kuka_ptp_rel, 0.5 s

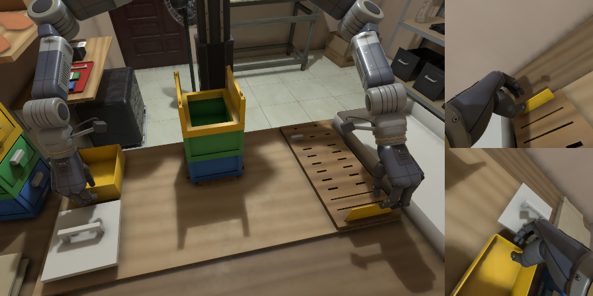R joints 66 72 -107 58 84 -46 -4, 512 -461 72, -29 -1 -96, 96 1 -29, 22, tips 15 29 125, 24 65 125, 6 66 126, -10 41 66, -22 39 60. L joints 32 66 -87 43 53 -32 25, 722 271 112, 13 0 -99, -99 -1 -13, 16, tips 15 -31 124, 24 -63 125, 6 -63 126, -10 -40 66, -22 -39 60. Torso joints 704. Base. Camera 980 -164 627, -70 12 -70, 19 98 -2

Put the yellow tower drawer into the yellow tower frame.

R: GRIP(8.1)
R: SET_thumb({thumb_x 0.0, thumb_y 8.4, thumb_z 0.0})
R: SET_index({index_x 0.4, index_y -6.8, index_z 0.2})
R: SET_middle({middle_x 0.0, middle_y -8.4, middle_z 0.0})
L: PTP_REL {A1 0.02, A2 -0.03, A3 -0.03, A4 0.09, A5 -0.12, A6 -0.02, A7 0.14}
L: GRIP(16.4)
